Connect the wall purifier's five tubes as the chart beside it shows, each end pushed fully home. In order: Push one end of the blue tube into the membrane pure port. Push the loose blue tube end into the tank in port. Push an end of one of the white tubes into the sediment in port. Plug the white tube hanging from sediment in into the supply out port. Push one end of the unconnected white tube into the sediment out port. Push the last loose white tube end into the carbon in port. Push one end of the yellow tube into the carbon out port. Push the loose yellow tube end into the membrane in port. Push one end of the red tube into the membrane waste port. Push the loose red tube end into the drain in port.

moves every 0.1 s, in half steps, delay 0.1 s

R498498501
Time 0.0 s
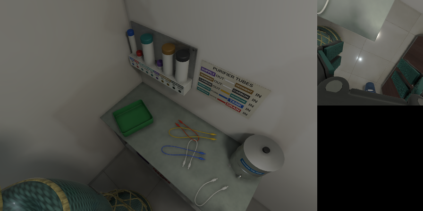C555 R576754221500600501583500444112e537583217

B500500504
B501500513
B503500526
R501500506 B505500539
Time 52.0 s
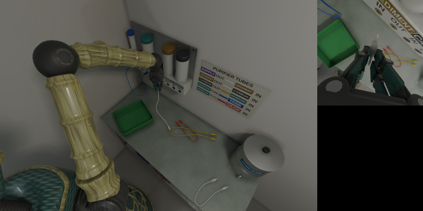C555 R485697427503600506592500461013e416573349

R468516521502538499500e487508506
R471518519503536501500e502502504
R484528522503530501500e501516517
R496536526500524500500e498530531
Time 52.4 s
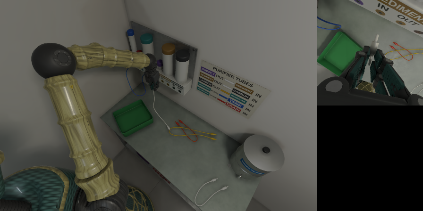C555 R479701432505600507578500438013e414576352

R504536524500514500500
R508526518
R507512506
hold
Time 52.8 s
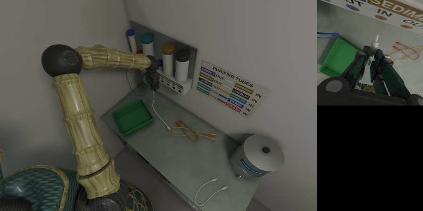C555 R480707436505600506574500433013e415580357

hold
R497500499500502500500
hold
hold
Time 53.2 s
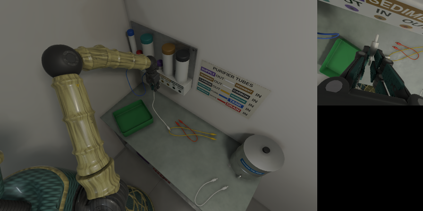C555 R480707436505600506574500433013e415580356

hold
R500498500
hold
R501498502
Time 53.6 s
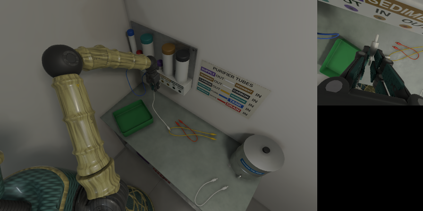C555 R480707436505600506574500433013e415580357

hold
hold
hold
R504502509
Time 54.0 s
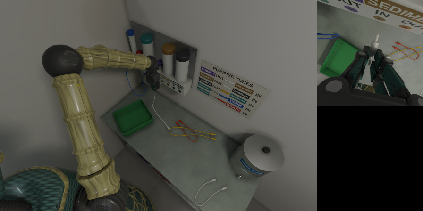C555 R481707436505600506574500433013e415580357

R510504517
R516504526499498498500
R519504529
R518502527
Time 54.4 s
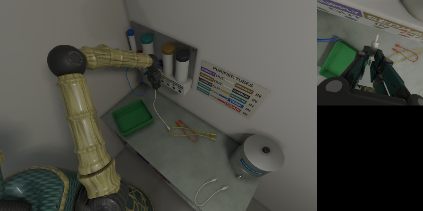C555 R484708441506600506574500433013e418583360

R516500521
R516500517
R518500521
R519500522
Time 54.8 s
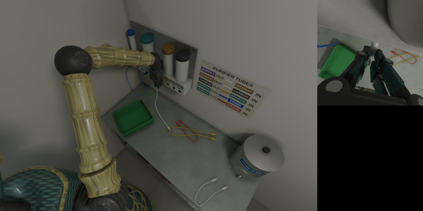C555 R486708444505600505574499433013e421586363

R522500525
R522502525
hold
hold
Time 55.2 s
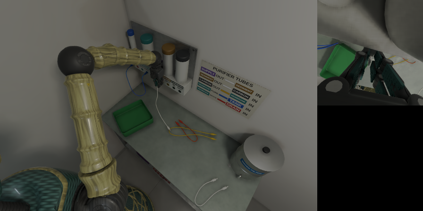C555 R487708445504600503574499433013e422587364

R520502522
R522502525
hold
hold
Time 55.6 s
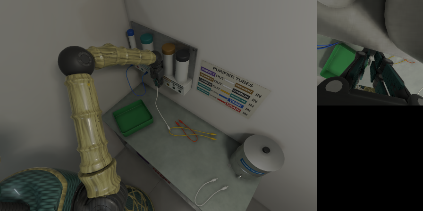C555 R487708445503600503574499433013e423587364

hold
R512504512
R500504500
R499502498
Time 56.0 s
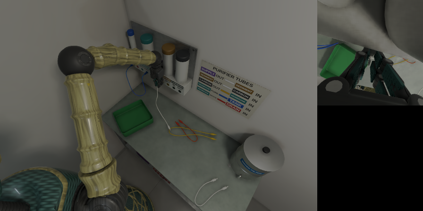C555 R487708445505600505574500433013e422586363

R499502498
R497502499
Re490504502
hold
